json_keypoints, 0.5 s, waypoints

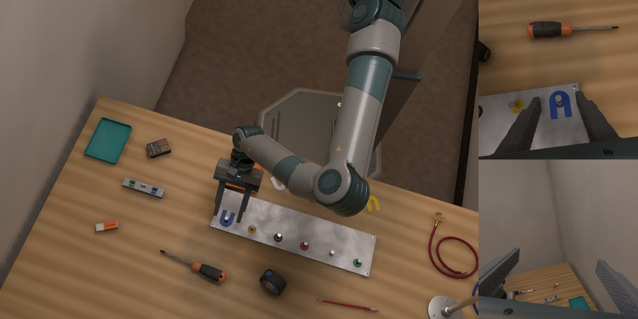R 552 -5 545, 37 93 -7, 88 -37 -31, 128. L 362 595 43, 10 51 -85, 98 -19 0, 58. Camera 392 1166 1517, -3 -45 -89, -99 -11 8
{"right": {"points": [508.0, -116.0, 554.2, 487.2, 22.7, 568.5, 616.7, -32.1, 522.5]}, "left": {"points": [350.9, 533.6, 145.2, 400.7, 587.6, 42.6, 323.9, 602.3, 42.8]}}

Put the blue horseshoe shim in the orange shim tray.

{"right": {"points": [507.8, -116.3, 553.8, 487.0, 22.4, 568.2, 616.6, -32.3, 522.3]}, "left": {"points": [353.1, 539.3, 126.7, 403.0, 593.5, 24.3, 326.2, 607.8, 24.2]}}
